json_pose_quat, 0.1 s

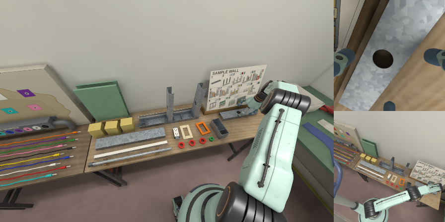R 487 -491 70, 16 8 -98, -99 1 -16, 96, tips 0 -56 147, 48 28 146, -49 28 146. Base. Head -12 50. Camera 45 194 759, 63 -13 -77, -21 -98 0
{"arm": {"position": [0.487, -0.491, 0.070], "rotation": [0.084, -0.704, 0.705, -0.029], "gripper": 0.096, "thumb": [0.000, -0.056, 0.147], "index": [0.048, 0.028, 0.146], "middle": [-0.049, 0.028, 0.146]}, "base": [0.000, 0.000, 0.000], "head": [-0.208, 0.874]}

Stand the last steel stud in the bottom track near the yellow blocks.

{"arm": {"position": [0.488, -0.492, 0.071], "rotation": [0.079, -0.704, 0.704, -0.033], "middle": [-0.048, 0.028, 0.146]}}
